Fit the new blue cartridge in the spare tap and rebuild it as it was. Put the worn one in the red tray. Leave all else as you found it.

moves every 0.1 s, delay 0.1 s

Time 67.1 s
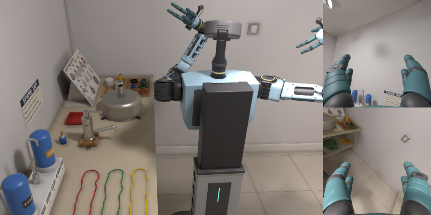C530 R681614622466553577569458559112t519434631i519566631m481566631r481434631e681647541 L515581639425449458454493589112t519566631i519434631m481434631r481566631e518666627

L379549495561521467500e507490500
L371549480548510458500e499484503
L365553473524506451500e488483506
L365561471502510449500e483488506
L372570470490516451500
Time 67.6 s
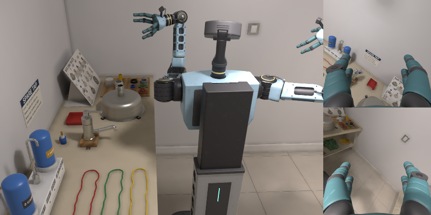C530 R682614622466553577569458559112t519434631i519566631m481566631r481434631e681647541 L466601637408517464460458582112t519566631i519434631m481434631r481566631e519663628

L385576467488520456500
L401580463490522462500
L416581458493521467500e478500503
L430580455496519472500e479499502
L443578453498517477500e482499502
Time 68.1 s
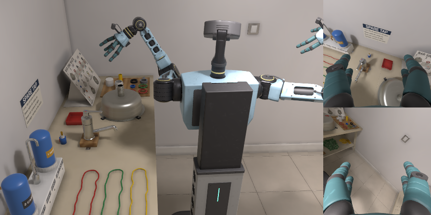C530 R681614622466553577569458559112t519434631i519566631m481566631r481434631e681647541 L425632625424562480469492595112t519566631i519434631m481434631r481566631e509661630

L454575452500515481500e481500501
L465570453500513485500e485502501
L473564455501510488500e484499500
L481558457501508490500e486500500
L486552461500507492500e488501500
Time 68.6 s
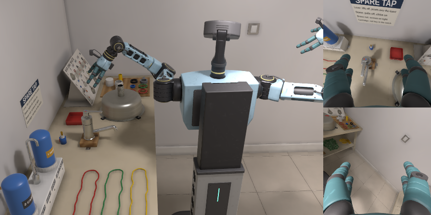C530 R681614622466553577569458559112t519434631i519566631m481566631r481434631e681647541 L409660608439579493486498599112t519566631i519434631m481434631r481566631e503661630

L490545465500506494500e490502500
L493538471499506496500e493502500
L495531476499505497500e494502500
L497525481499504498500e496502500
L498519486499503499500
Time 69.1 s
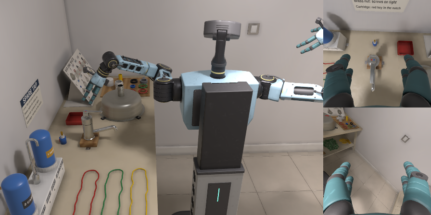C530 R681614622466553577569458559112t519434631i519566631m481566631r481434631e681647541 L406677597444583497494500600112t519566631i519434631m481434631r481566631e499661630

L499513490
L499507494
L499503497500501499500
L499501498
hold
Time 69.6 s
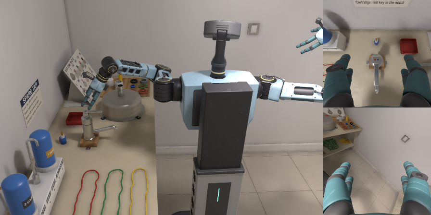C530 R681614622466553577569458559112t519434631i519566631m481566631r481434631e681647541 L405681594445583498496500600112t519566631i519434631m481434631r481566631e498662630

L499500499500500500500
hold
L499500499t500498500i500502500m500502500r500498500
L496507498t500488500i500512500m500512500r500488500
L491516497t500488500i500512500m500512500r500488500
L485524497500501500500t500489500i500511500m500511500r500489500
L482529497t500489500i500511500m500511500r500489500
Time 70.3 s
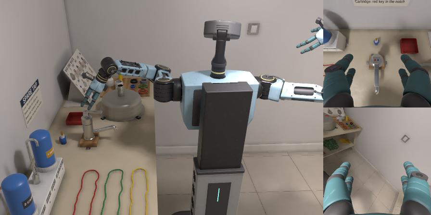C530 R681614622466553577569458559112t519434631i519566631m481566631r481434631e681647541 L405682594445584498497500600098t519557631i519442632m481442632r481558632e497662630

L481530497t500489500i500511500m500511500r500489500
L483529497501501500500t500489500i500511500m500511500r500489500
L487522497t500489500i500511500m500511500r500489500
L492514497t500489500i500511500m500511500r500489500
L496506498t500489500i500511500m500511500r500489500
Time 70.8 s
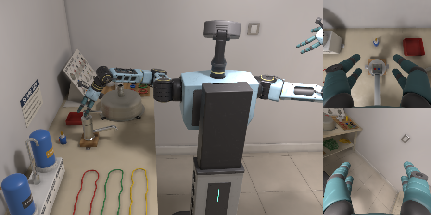C530 R681613622466553577569458559112t519434631i519566631m481566631r481434631e681647541 L398693593445584499498500600068t519541631i519457631m481457631r481543631e493667629

Lt500495500i500510500m500510500r500490500
Lt500496500i500505500m500505500r500495500
Lt500497499i500502499m500502499r500498499
Lt500492498i500509498m500509498r500491498
Lt500499500i500501500m500502500r500498500
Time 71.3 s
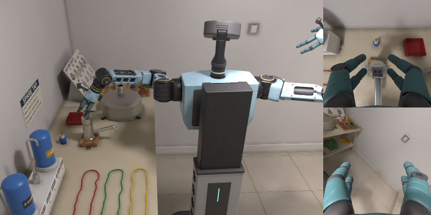C530 R681614622466553577569458559112t519434631i519566631m481566631r481434631e681647541 L397695593445584499498500600046t519530631i519468631m481468631r481532631e492667629

hold
L499500498t500504501
Lt500502500i500499500m500498500r500502500
hold
hold
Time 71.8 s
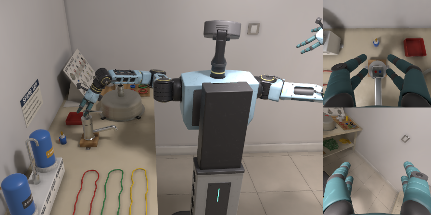C530 R681614622466553577569458559112t519434631i519566631m481566631r481434631e681647541 L397695593445584499498500600044t519530631i519470631m481470631r481530631e492667629

hold
Lm500512500r500488500
Lm500515499r500485499
Lm500515499r500485499
Lm500515497r500485497
Lm500515496r500484496
Lm500516495r500483495
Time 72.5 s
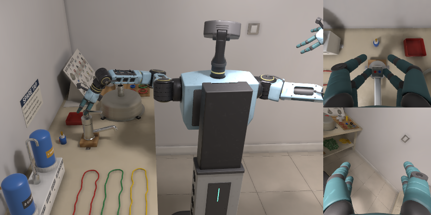C530 R681614622466553577569458559112t519434631i519566631m481566631r481434631e681647541 L397695593445584499498500600044t519530631i519470631m481482631r481520631e492667629

hold
hold
hold
L499496499
L499490499
L499482499
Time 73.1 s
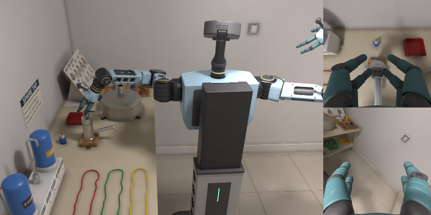C530 R681614622466553577569458559112t519434631i519566631m481566631r481434631e681647541 L397694593445584499498500600044t519530631i519470631m481482631r481519632e492667629

L500476497
L502471489
L505473478
L508493464
L510519455
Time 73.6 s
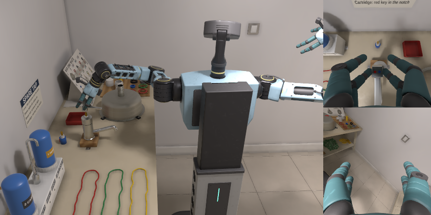C530 R681614623466553577569458559112t519434631i519566631m481566631r481434631e681647541 L398685589445584499498500600044t519530631i519470631m481482632r481519632e489663629

L511542451
L511555452
L510561454
L510563456
L510564458
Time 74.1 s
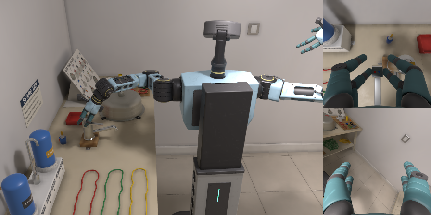C530 R681613622466553577569458559112t519434631i519566631m481566631r481434631e681647541 L402702571445583500499499600044t519530631i519470631m481482632r481519632e484667627

L510565461
L509562467
L507557473
L505549483
L503540490
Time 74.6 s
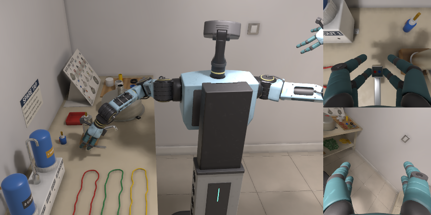C530 R681613622466553577569458559112t519434631i519566631m481566631r481434631e681647541 L405727558445583500498500600044t519530631i519470631m481482632r481519632e478677622

L502530496
L501522499
L500513499
L500507500
hold
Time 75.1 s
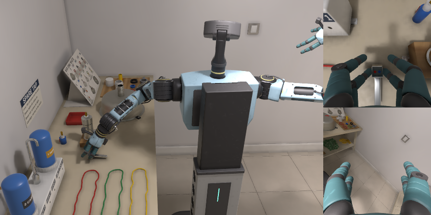C530 R681613622466553577569458559112t519434631i519566631m481566631r481434631e681647541 L405737557445583499498500600044t519530631i519470631m481482632r481519632e478682620

hold
hold
hold
L499500499498503500500m500512496r500488496
L499499499497504500500m500504499r500496499
L499499499497504500500t500501500i500499500m500499500r500501500
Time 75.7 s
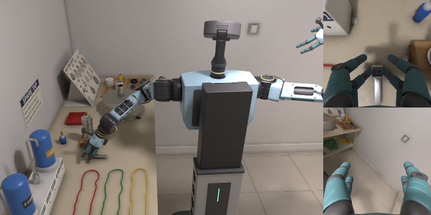C530 R681613622466553577569458559112t519434631i519566631m481566631r481434631e681647541 L405737557445583499499500600044t519530631i519470631m481482632r481519632e478682620

Lt500504500i500496500m500497500r500503500
L500498500t500506500i500494500m500495500r500505500
L500495500t500511500i500488500m500477499r500522499
L500486499t500506500i500493500m500480499r500519499
L500473500500500499500m500486499r500513499
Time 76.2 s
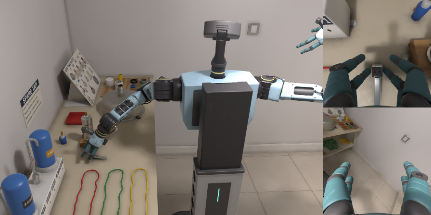C530 R681613622466553577569458559112t519434631i519566631m481566631r481434631e681647541 L405737557445583499502503600055t519536631i519465631m481475632r481526632e479683620

L498452504501500495500e492485504
L497434509501500490500
L494423519501499484500
L493420529502498479500
L491423542502498477500
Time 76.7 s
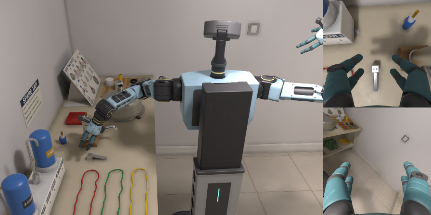C530 R681613622466553577569458559112t519434631i519566631m481566631r481434631e681647541 L405718559452588500503502600062t519539631i519461631m481461631r481539631e475676621

L490430552501498476500e485458504
L488445564500498475500e491456505
L486465570500497476500e495450505
L487497561500498478500e496466502
L490525546501498481500e493484498
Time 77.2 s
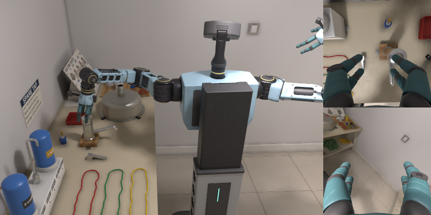C530 R681613622466553577569458559112t519434631i519566631m481566631r481434631e681647541 L401694580483598500500500600062t519539631i519461631m481461631r481539631e470660623

L494539527501499487500e494500497
L497540513e498510498
L499531504e500510499
L500523501
L501514499
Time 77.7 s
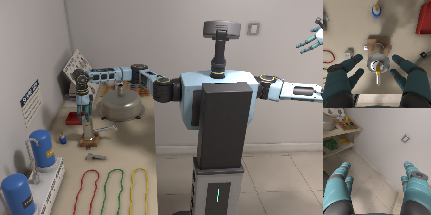C530 R681613622466553577569458559112t519434631i519566631m481566631r481434631e681647541 L399705593500600500498500600062t519539631i519461631m481461631r481539631e469658623

L500507499
hold
hold
hold
hold
L501500499500496500500t500488500i500512500m500512500r500488500
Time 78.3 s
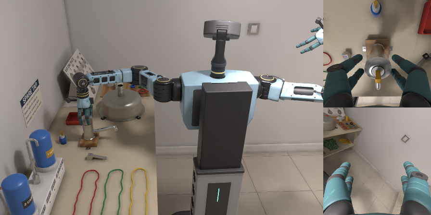C530 R681613622466553577569458559112t519434631i519566631m481566631r481434631e681647541 L399709593500600500498500600062t519539631i519461631m481461631r481539631e469659623

L501500499500493500500
L501500499500493500500t500488500i500512500m500512500r500488500
L501500499t500495500i500512500m500511500r500492500
Lt500487497i500518495m500518495r500481495
L500498498t500474490i500535483m500536483r500462483
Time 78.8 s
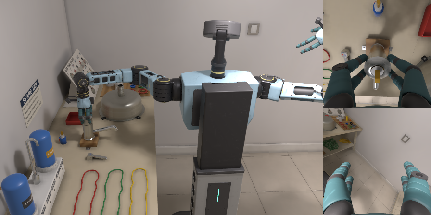C530 R681614623466553577569458559112t519434631i519566631m481566631r481434631e681647541 L400709593500600500492500600041t519529631i519472631m481472631r481530632e469659623

L500495498t500469486i500541477m500542477r500455476
L500489498t500467485i500544474m500544474r500453472
L500481498t499467485i500545472m500545472r500452470
L501476498t499471487i500543475m500543475r500455474
L500471499t499477491i500536482m500536482r500462482
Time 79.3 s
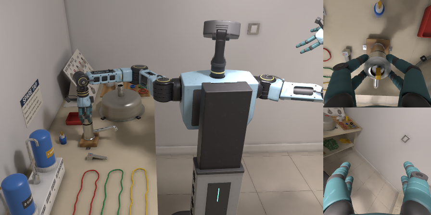C530 R681613622466553577569458559112t519434631i519566631m481566631r481434631e681647541 L400706593500600500491500600036t520526630i519474631m481475631r481527631e469658623

L501466500t499478492i500534484m500533484r500464484
Re500501500 L503457504e503470502
L509453510m500534484e512459505
L521471524500501500500t499475491i500539480m500539480r500460480e527464511
L533498536t499472489i500543476m500543476r500456476e541484516
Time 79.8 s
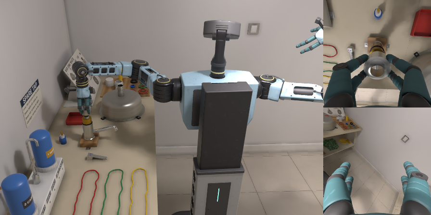C530 R681613622466553577569458559112t519434631i519566631m481566631r481434631e681647541 L401692594500600500492500600036t520526630i519474631m481474631r481527631e470650624

L538528543500502500500t499469486i500546471m500546471r500453471
L539549544
L535563540500502499500
L532570536500502499500
L528574531
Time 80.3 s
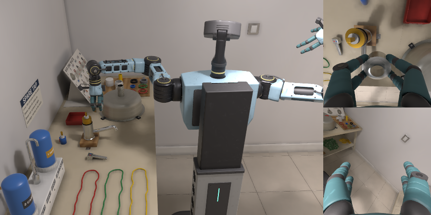C530 R681614623466553577569458559112t519434631i519566631m481566631r481434631e681647541 L414701609499600500494500600035t520526630i519474631m481474631r481527631e487651630

L525575527501502500500
L520573521e520530498
L515568515e513526497
L509557508
L504544504
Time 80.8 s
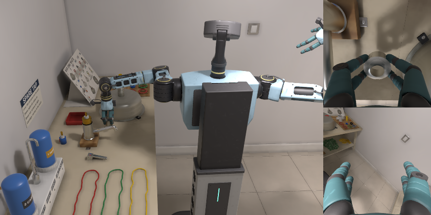C530 R681614622466553577569458559112t519434631i519566631m481566631r481434631e681647541 L423730620500600500496500600035t520526630i519474631m481474631r481527631e498664630

L501527501
hold
L500505499500500500500
Lt498475490i501540478m501540478r501458478
Lt498476491i501538480m501538480r501460480
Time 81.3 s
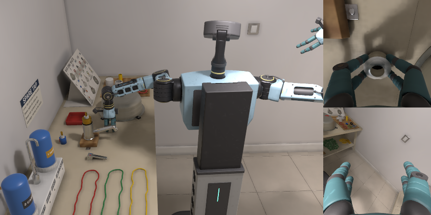C530 R681614622466553577569458559112t519434631i519566631m481566631r481434631e681647541 L425741621500600500496500600035t520526630i519474631m481475630r481527631e498668629

Lt498472489i501542476m501542476r501456476
L499501499500501500500t499477492i501536483m501535483r501463483
L499500499500503500500t500492498i500513496m500513496r500486496
L499499499500505500500t500501500i500499500m500499500r500501500
L499499499500505500500t500503500i500497500m500497500r500503500
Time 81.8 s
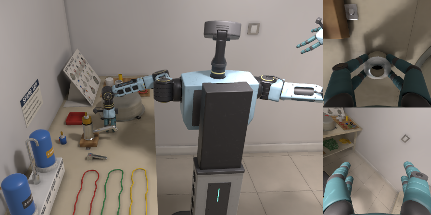C530 R681614622466553577569458559112t519434631i519566631m481566631r481434631e681647541 L425741621500600500498500600038t520527630i519473631m481473631r481528631e498668629

Lt500505500i500496500m500496500r500505500
L500498498t499508500i500492500m500492500r500507500
L500494498t499508501i500492500m500491500r500507500
L500482499t499504501i500495500m500495500r500504500
L499469499500503500500r500501500
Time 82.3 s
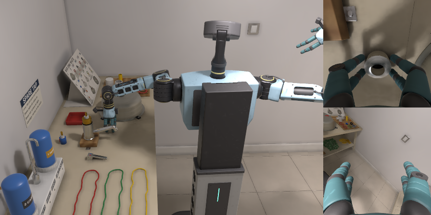C530 R681614622466553577569458559112t519434631i519566631m481566631r481434631e681647541 L425740621500600500501500600055t519536630i519465631m481465631r481535631e499668629

L498459498500515500500
L497454497500530500500
L495452494500547500500
L492452491500559499500e492483502
L488453486500567499500
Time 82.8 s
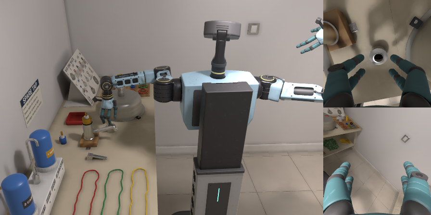C530 R681614622466553577569458559112t519434631i519566631m481566631r481434631e681647541 L424724620499600500534500594056t519536631i519464631m481464631r481536631e500663630

L485454482500570499500
L481457477500571500500
L479460474500571500500
L476464472500571500500e468486496
L473468469499571500500e467485495
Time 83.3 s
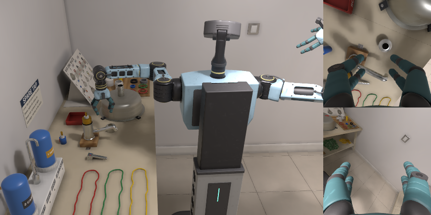C530 R681614622466553577569458559112t519434631i519566631m481566631r481434631e681647541 L418706613499600501596500528056t519536631i519464631m481464631r481536631e493657630

L471473466499571500500
L469478464499571500500
L469486463500571500500
L469494463500570500500
L474506468500565500500
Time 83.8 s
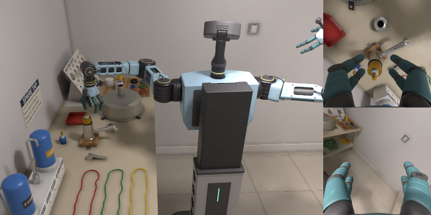C530 R681614622466553577569458559112t519434631i519566631m481566631r481434631e681647542 L406697600500600500578500437056t519536631i519464631m481464631r481536631e478652627

L480516476500556501500
L488524486500539501500
L494528493
L498526497e501509500
L500521498e501507500
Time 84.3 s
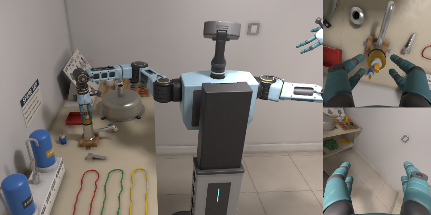C530 R681613622466553577569458559112t519434631i519566631m481566631r481434631e681647542 L400704593500600500529500404056t519536631i519464631m481464631r481536631e469654623

L501513499e502502501
hold
L500503499500500500500
hold
L500500499
